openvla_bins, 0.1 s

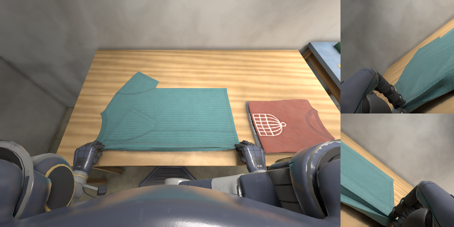R 305 151 605, 0 -11 99, 0 -99 -11, 0, tips 15 36 125, 21 52 126, 2 50 126, -12 47 122, -27 49 109. L -310 153 603, 0 -11 99, 1 99 11, 1, tips 16 -35 125, 21 -51 126, 9 -51 127, -12 -47 122, -28 -49 109. Base. Head 0 62. Camera 1434, 0 -47 -88

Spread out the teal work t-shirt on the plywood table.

128 128 128 128 128 128 0 128 128 128 128 128 128 128 128 128 128 128 128 128 128 128 128 128 128 128 128 128 0 128 128 128 128 128 128 128 128 128 128 128 128 128 128 128 128 128 128 128 128
